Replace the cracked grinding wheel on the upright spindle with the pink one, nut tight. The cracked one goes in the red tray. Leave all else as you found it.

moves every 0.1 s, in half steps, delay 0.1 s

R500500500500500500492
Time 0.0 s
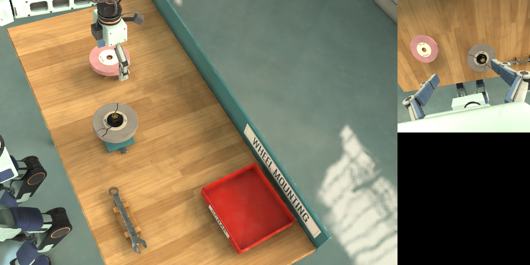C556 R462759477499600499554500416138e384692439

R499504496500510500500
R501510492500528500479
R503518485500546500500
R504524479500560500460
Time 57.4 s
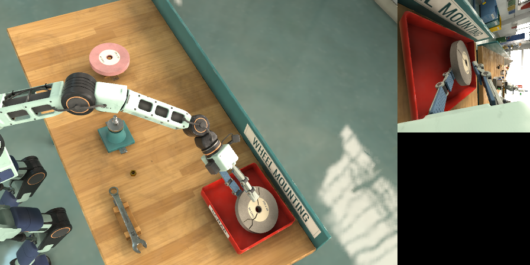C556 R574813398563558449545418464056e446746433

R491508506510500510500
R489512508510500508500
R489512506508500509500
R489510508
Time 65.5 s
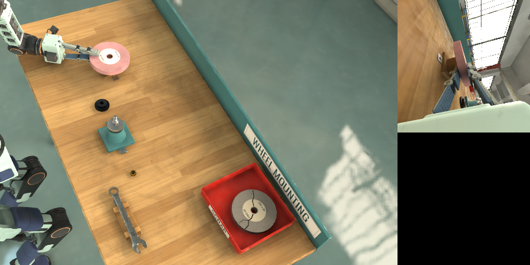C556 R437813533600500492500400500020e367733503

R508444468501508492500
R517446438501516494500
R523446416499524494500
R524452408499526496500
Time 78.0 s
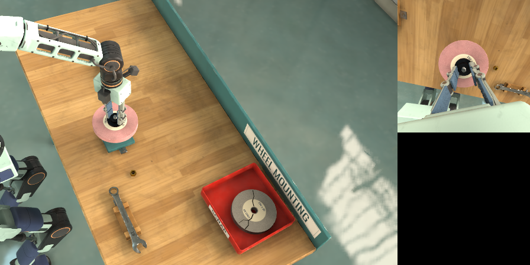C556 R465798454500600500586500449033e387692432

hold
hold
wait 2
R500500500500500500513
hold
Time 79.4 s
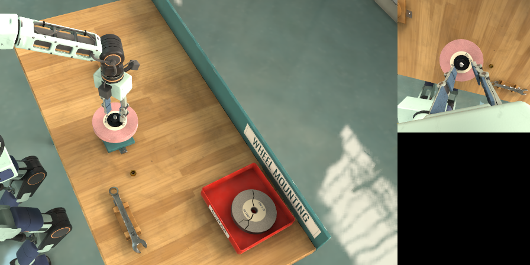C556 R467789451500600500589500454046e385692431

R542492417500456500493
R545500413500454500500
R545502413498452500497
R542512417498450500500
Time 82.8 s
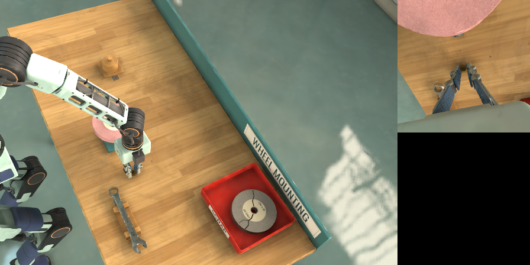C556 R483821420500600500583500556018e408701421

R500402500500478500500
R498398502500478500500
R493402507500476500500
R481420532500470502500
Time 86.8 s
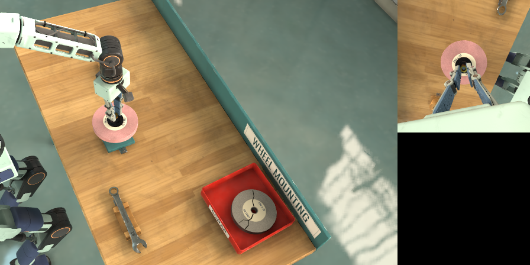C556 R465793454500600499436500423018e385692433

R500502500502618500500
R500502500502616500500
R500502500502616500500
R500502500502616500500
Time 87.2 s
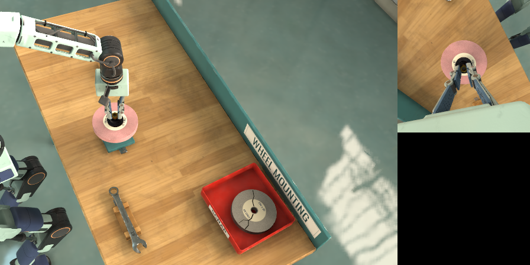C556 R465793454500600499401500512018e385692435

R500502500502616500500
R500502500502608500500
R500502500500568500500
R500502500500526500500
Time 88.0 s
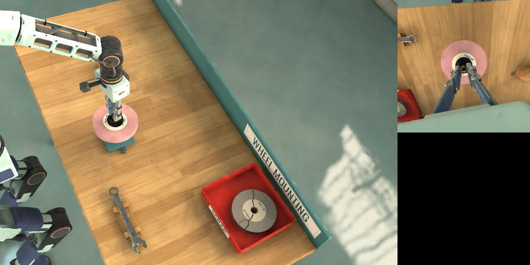C556 R465793454500600499435500576020e385692436

hold
hold
R500500500500492500500
R500500500500452500500
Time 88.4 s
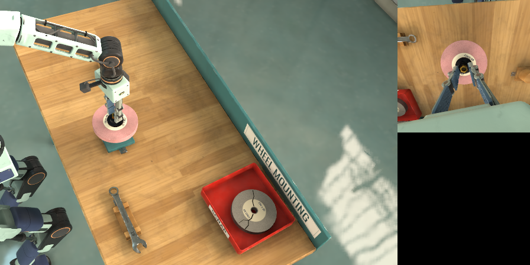C556 R465794454500600499433500574028e385692436

R502498500500408500500
R502498500500388498500
R500500500500384498500
R498500500498384500500
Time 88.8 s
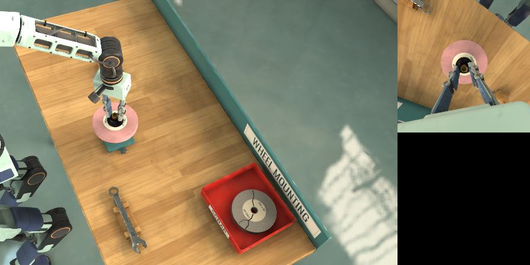C556 R465793454501600500400501506028e385692434

R500500500498386500500
R500500500500384500500
R500500500500384500500
R500500500498384500500
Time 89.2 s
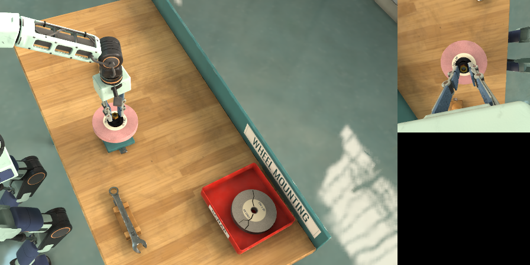C556 R465793454501600500423501436028e385692434

R500500500498384500500
R500500500500384500500
R500500500500382498500
R500500500500384498500
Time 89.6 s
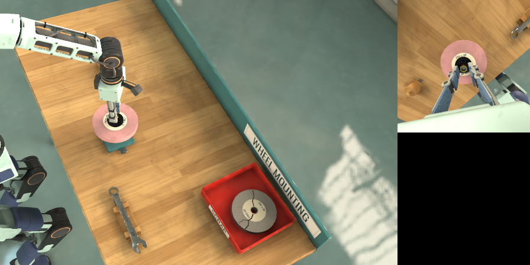C556 R465793454500600501510501401028e385692432

R500500500498384500500
R500500500498386500500
R500500500498384500500
R500500500500384498500
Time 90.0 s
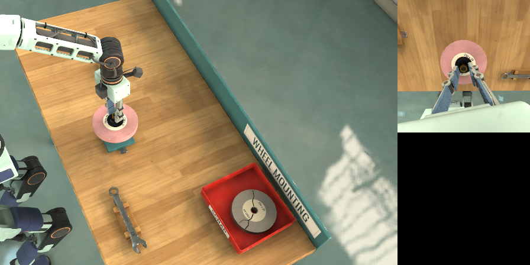C556 R465793454500600500583500445028e386692431

R502500500500384498500
R500500500498384500500
R500500500498384500500
R500500500500384500500
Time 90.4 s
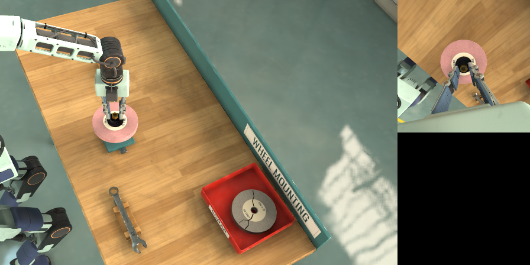C556 R465793454499600500596501528028e387692430

R500500500500384498500
R500500500500384498500
R500500500498392500472
R500500500498434500500
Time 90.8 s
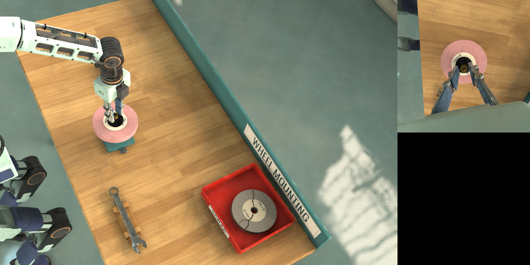C556 R465793454500600500550500586028e387692430

R500500502500478500500
R500500498500496500500
hold
hold
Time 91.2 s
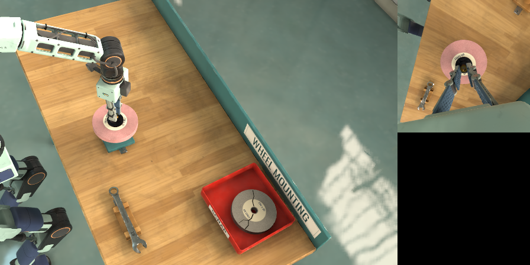C556 R465793454500600500532500595018e387692429

R500500500500508500500
R500500500500548500500
R500500500502592500500
R500500500502612500500
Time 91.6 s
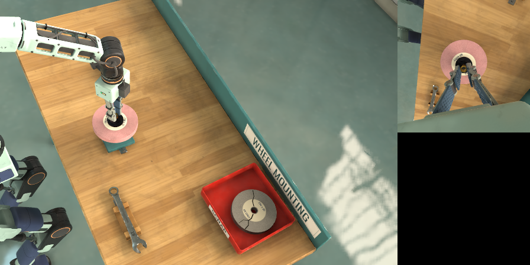C556 R465794454500600500555500584018e387692429

R500500500502616500500
R500500500500616500500
R500500500502616500500
R500500500502614500500
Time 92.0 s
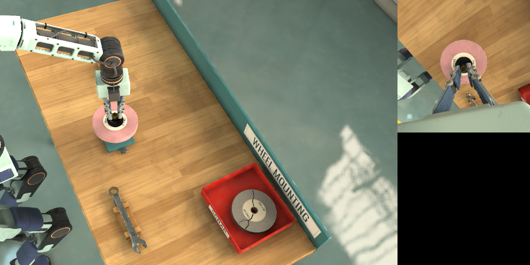C556 R465794454500600500600500501018e386692431

R500500500502616502500
R500500500502616502500
R500500500502616502500
R500500500500616502500
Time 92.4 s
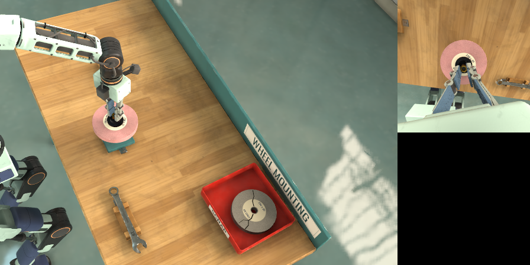C556 R465794454500600500566500425018e386692432

R500500500502618502500
R500500500502618500500
R500500500502616500500
R502498500502614500500
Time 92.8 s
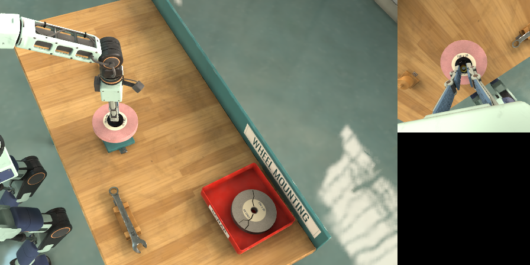C556 R465794454500600500495500400018e385692433

R502498500502616500500
R502498500502616500500
R502498500502616500500
R500498498502616500500
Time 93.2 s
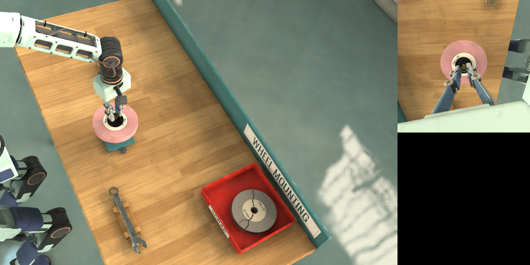C556 R465794454500600500414500449018e385692434

R500498498502616500500
R500498498502616500500e500500498
R500498498502616500500
R500498498502616500500
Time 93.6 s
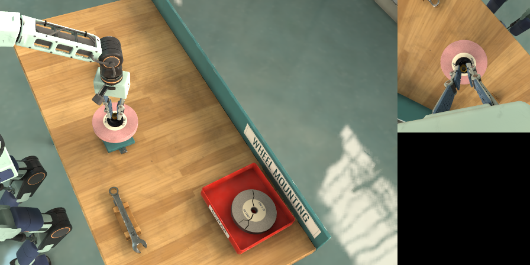C556 R465794454500600500403500522018e385692435

R500498498500608500500
R500498498500568500500
R500498498500526500500
hold
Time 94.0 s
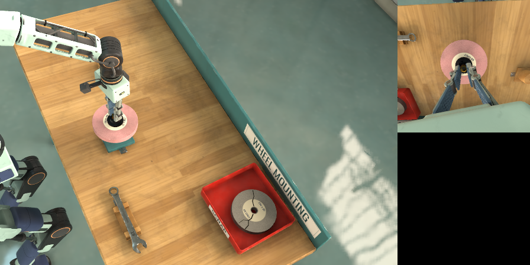C556 R465794454500600500435501576018e385692435

hold
R500498498500498500510
hold
hold
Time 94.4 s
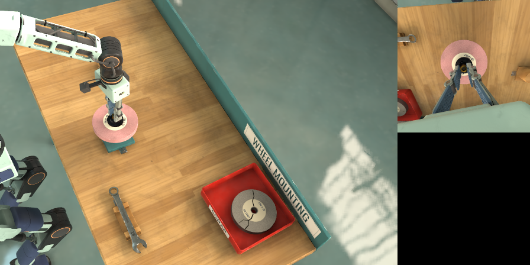C556 R465794454500600500435501576023e385692435

hold
R500502502500492500500
R500502502500452500500
R500500500500408500500
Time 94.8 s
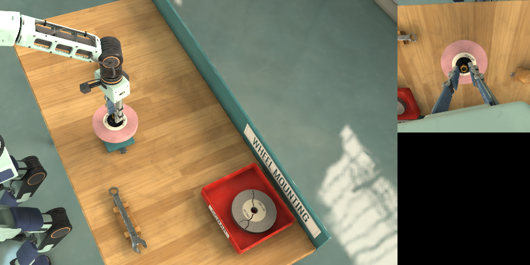C556 R465794454500600500430501571028e385692435

R500500500498388500500
R500500500498384500500
R500500500500384500500
R500500500500384500500
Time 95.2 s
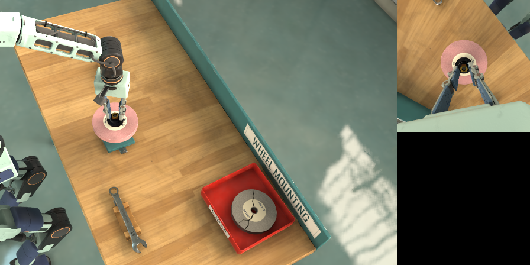C556 R465794454500600500401500485028e385692434

R500500500500384498500
R500500502498384498500
R498500500498384500500
R500500500498386500500
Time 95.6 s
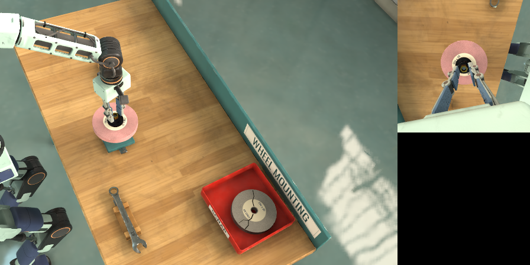C556 R465794454501600500448500415028e385692433

R500500498500384500500
R500500500500384500500
R500500500498382500500
R500500500498386498500
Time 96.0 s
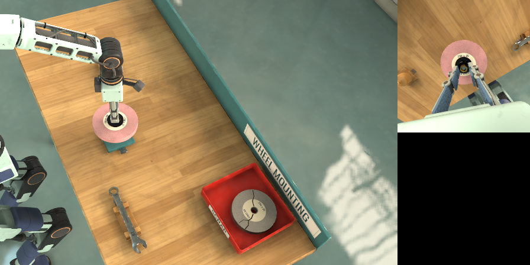C556 R465794454500600501522501402028e386692432

R500500500500384500500
R500500500500384500500
R500500502498384500500
R500500500498384498500
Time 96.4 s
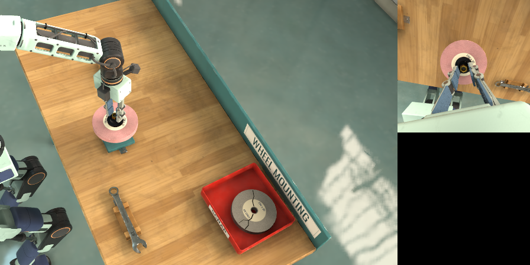C556 R465794454500600500593501464028e386692431

R500500500500384498500
R500500500500384500500
R500500500498384500500
R500500500498386498500
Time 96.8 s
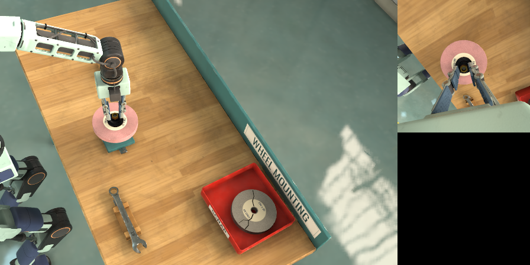C556 R465794454499600500587501549028e387692430

R500500500500386498500
R500500500500390500472
R500500500500432500500
R500500500
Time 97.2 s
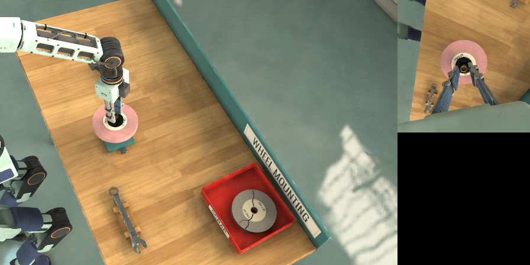C556 R465794454500600500534500594020e387692429

hold
hold
R500498500500500500500
R500498500500508500500
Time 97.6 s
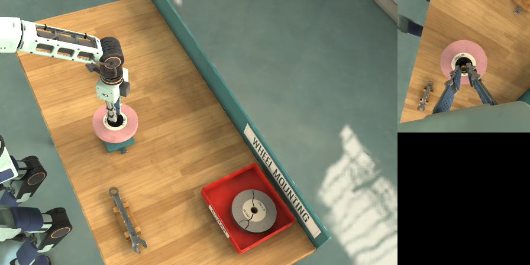C556 R465794454500600500533500595018e387692429

R500498500500548500500
R500498500500592500500
R500498500500612502500
R500498500502616502500
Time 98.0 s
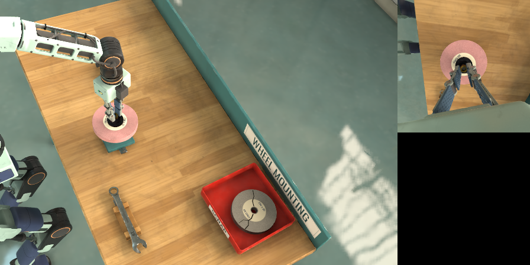C556 R465794454500600500578500562018e387692430

R500498500502616500500
R500498500500616500500
R500498500500616500500
R500498500502616500500
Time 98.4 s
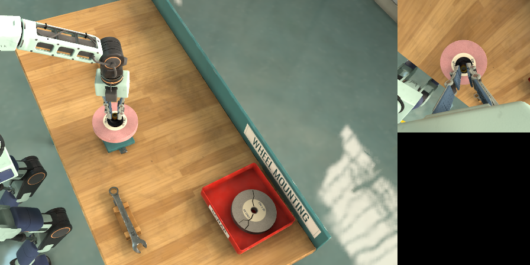C556 R465794454500600500598500480018e386692431

R500498500502616500500
R500498500502616500500
R500498500502616502500
R500498500502616502500
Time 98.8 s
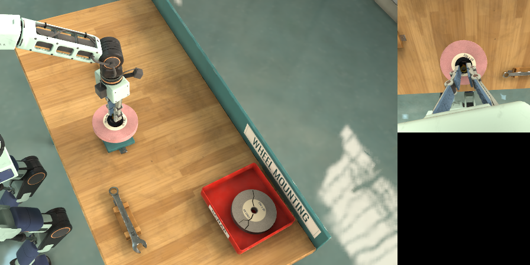C556 R465794454500600500557500418018e386692432

R500498500502616500500
R500498500502614500500
R500498500502616500500
R500498500502616500500
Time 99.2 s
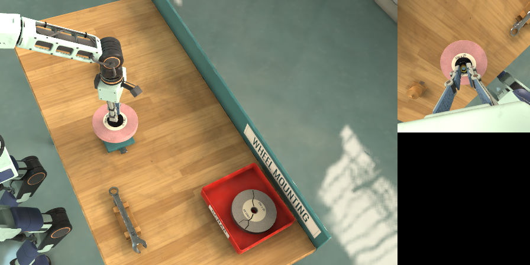C556 R465794454500600500473500404018e386692433

R500498500502616500500
R500498500502616500500
R500498500502616500500
R500498500502616500500
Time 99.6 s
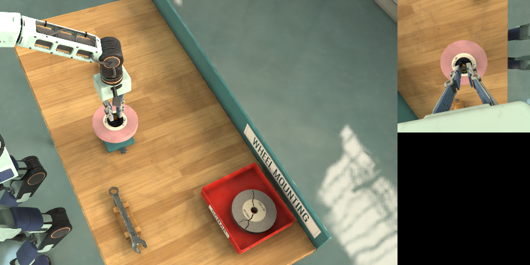C556 R465794454500600499409500458018e385692434

R500498500502616500500
R500498500502618500500
R500498500502618500500
R500498500502608500500
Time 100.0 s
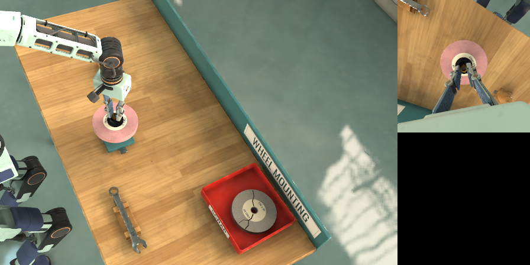C556 R465794454500600500410500544018e385692436

R500498500502566500500
R500498500500524500500
hold
hold
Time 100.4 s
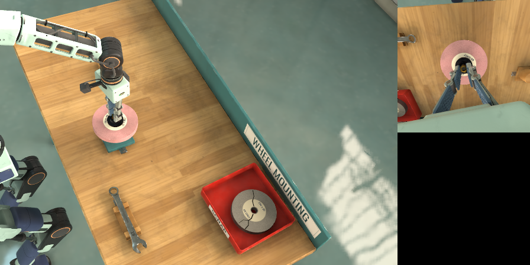C556 R465794454500600500435500576018e385692436

hold
hold
hold
R500496500
hold
hold
R500496500500500500510
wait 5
